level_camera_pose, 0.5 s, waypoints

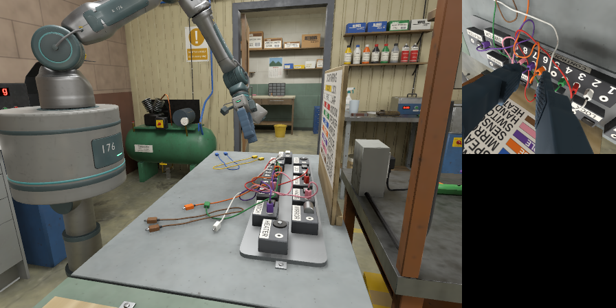R 71 196 958, 21 83 -52, 32 44 84, 24. Base. Camera 1237, 0 25 97, 100 2 0
R518549489521583448532544584024 B500500500

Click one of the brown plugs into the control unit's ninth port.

R492553458480576438488561579024
